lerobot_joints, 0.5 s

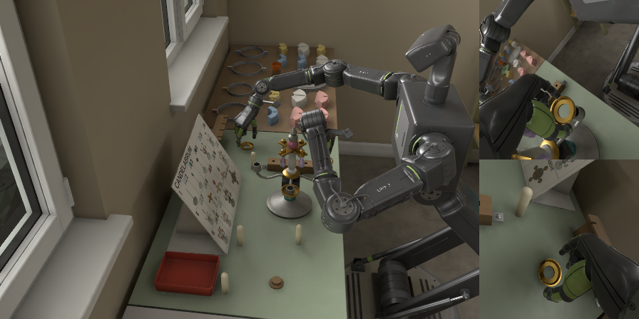R joints 84 39 -101 49 126 -51 -55, 638 -292 38, 0 0 -100, 64 77 -1, 47, tips 15 4 124, 15 89 125, 6 43 74, -10 40 66, -21 39 59. L joints 74 36 -58 116 107 -83 -30, 335 42 195, 1 0 -100, 34 94 0, 35, tips 14 -12 125, 15 -79 125, 6 -46 63, -10 -43 56, -22 -42 51. Torso joints 332. Base. Camera 418 1376 1106, 12 -81 -57, -99 -14 -2
{"right_j1.pos": 84.5, "right_j2.pos": 39.5, "right_j3.pos": -100.5, "right_j4.pos": 48.9, "right_j5.pos": 126.2, "right_j6.pos": -51.3, "right_j7.pos": -54.7, "right_grip.pos": 49, "right_thumb_x.pos": 15.0, "right_thumb_y.pos": 3.9, "right_thumb_z.pos": 124.2, "right_index_x.pos": 14.6, "right_index_y.pos": 89.4, "right_index_z.pos": 125.3, "right_middle_x.pos": 6.2, "right_middle_y.pos": 43.1, "right_middle_z.pos": 74.0, "right_ring_x.pos": -10.1, "right_ring_y.pos": 40.0, "right_ring_z.pos": 66.1, "right_little_x.pos": -21.2, "right_little_y.pos": 39.5, "right_little_z.pos": 59.1, "left_j1.pos": 74.1, "left_j2.pos": 35.5, "left_j3.pos": -58.5, "left_j4.pos": 116.3, "left_j5.pos": 106.8, "left_j6.pos": -83.2, "left_j7.pos": -30.3, "left_grip.pos": 37, "left_thumb_x.pos": 13.6, "left_thumb_y.pos": -12.1, "left_thumb_z.pos": 124.6, "left_index_x.pos": 14.8, "left_index_y.pos": -79.1, "left_index_z.pos": 125.5, "left_middle_x.pos": 6.5, "left_middle_y.pos": -45.5, "left_middle_z.pos": 62.5, "left_ring_x.pos": -9.9, "left_ring_y.pos": -43.3, "left_ring_z.pos": 55.7, "left_little_x.pos": -21.9, "left_little_y.pos": -41.8, "left_little_z.pos": 50.6, "t1.pos": 331.8, "forward.pos": 0.0, "left.pos": 0.0, "turn_left.pos": 0.0}

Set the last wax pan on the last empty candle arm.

{"right_j1.pos": 83.3, "right_j2.pos": 39.6, "right_j3.pos": -100.0, "right_j4.pos": 48.8, "right_j5.pos": 126.2, "right_j6.pos": -50.2, "right_j7.pos": -55.1, "right_grip.pos": 50, "right_thumb_x.pos": 14.8, "right_thumb_y.pos": 3.7, "right_thumb_z.pos": 124.2, "right_index_x.pos": 14.7, "right_index_y.pos": 90.1, "right_index_z.pos": 125.3, "right_middle_x.pos": 6.3, "right_middle_y.pos": 43.7, "right_middle_z.pos": 73.4, "right_ring_x.pos": -10.1, "right_ring_y.pos": 40.0, "right_ring_z.pos": 66.0, "right_little_x.pos": -21.6, "right_little_y.pos": 39.5, "right_little_z.pos": 58.3, "left_j1.pos": 73.9, "left_j2.pos": 35.7, "left_j3.pos": -58.5, "left_j4.pos": 116.7, "left_j5.pos": 106.7, "left_j6.pos": -83.1, "left_j7.pos": -30.3, "left_grip.pos": 21, "left_thumb_x.pos": 15.6, "left_thumb_y.pos": -28.1, "left_thumb_z.pos": 122.6, "left_index_x.pos": 16.2, "left_index_y.pos": -63.9, "left_index_z.pos": 123.3, "left_middle_x.pos": 6.5, "left_middle_y.pos": -45.5, "left_middle_z.pos": 62.4, "left_ring_x.pos": -10.0, "left_ring_y.pos": -43.5, "left_ring_z.pos": 55.6, "left_little_x.pos": -21.3, "left_little_y.pos": -41.3, "left_little_z.pos": 50.9, "t1.pos": 331.8, "forward.pos": -0.1, "left.pos": 0.0, "turn_left.pos": 0.0}
